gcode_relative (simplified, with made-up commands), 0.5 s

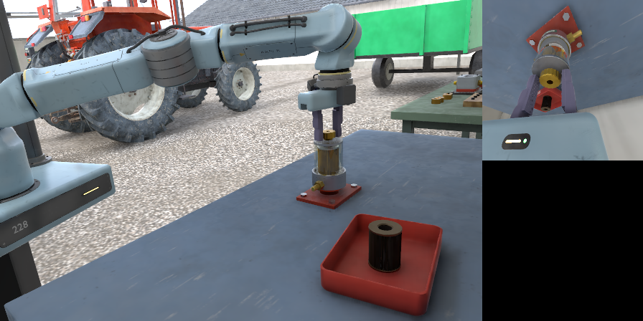R 715 302 138, -1 0 -100, 61 79 -1, 37. Base. Camera 850 -453 324, -41 86 -30, 91 40 -9

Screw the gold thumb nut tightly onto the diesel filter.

G91 G1 X-15.0 Y1.9 Z0.3 A0.5 B0.2 C52.0 S37.2
